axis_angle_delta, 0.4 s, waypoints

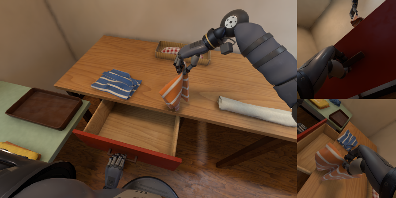R 575 -15 1048, -1 1 -100, -1 100 1, 0, tips 18 44 122, 22 60 125, 4 59 125, -12 55 122, -27 56 109. L 256 186 697, 91 2 -41, -41 1 -91, 3, tips 15 -34 123, 20 -54 125, 6 -49 124, -12 -56 121, -27 -61 109. Base. Head 15 52. Camera 125 20 1407, 59 16 -79, 26 -97 0

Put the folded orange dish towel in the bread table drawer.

right position: -0.2 0.0 0.1; rotation: 0.24 -0.97 -0.05 0.1; thumb: 0.0 1.9 -0.9; index: -0.1 -1.5 -0.6; middle: 0.0 -0.7 -0.3; ring: 0.0 0.0 0.0; little: 0.0 0.1 0.0
left position: -1.7 -0.2 0.2; rotation: -0.90 -0.31 -0.30 0.7; gripper: 0.0; thumb: 0.5 -3.9 -2.2; index: -0.1 2.3 -1.2; middle: -0.1 0.8 -0.4; ring: 0.1 0.5 -0.2; little: 0.1 0.4 -0.1
base: 0.0 0.0 0.0
